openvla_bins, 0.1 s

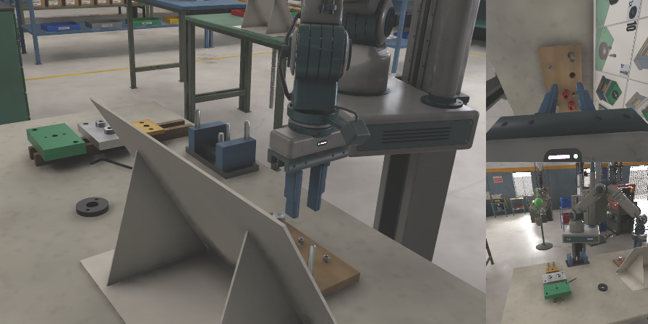R 89 63 736, -4 91 41, -82 21 -54, 32. Base. Camera 1294, 3 -91 -40

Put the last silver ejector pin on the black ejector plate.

130 135 124 128 128 128 74 128 128 128
